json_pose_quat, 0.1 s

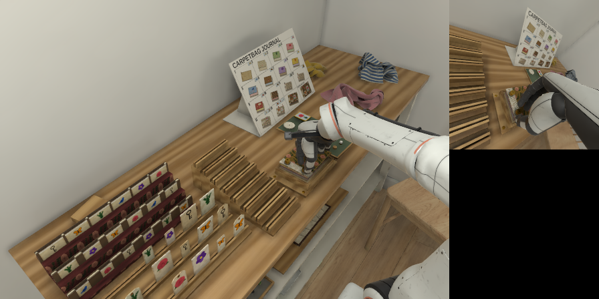R 443 -267 902, -2 0 -100, 68 -73 -1, 20, tips 21 45 177, 33 86 178, 9 87 178, -14 57 94, -31 56 85. Base. Camera 92 474 1634, 52 -56 -65, -75 -66 -3
{"arm": {"position": [0.443, -0.267, 0.902], "rotation": [0.005, -0.930, -0.368, 0.007], "gripper": 0.020, "thumb": [0.021, 0.045, 0.177], "index": [0.033, 0.086, 0.178], "middle": [0.009, 0.087, 0.178], "ring": [-0.014, 0.057, 0.094], "little": [-0.031, 0.056, 0.085]}, "base": [0.000, 0.000, 0.000]}

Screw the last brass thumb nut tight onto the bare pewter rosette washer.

{"arm": {"position": [0.443, -0.267, 0.903], "rotation": [0.002, -0.894, -0.447, 0.001], "thumb": [0.022, 0.045, 0.177], "index": [0.033, 0.087, 0.178], "little": [-0.030, 0.056, 0.085]}}
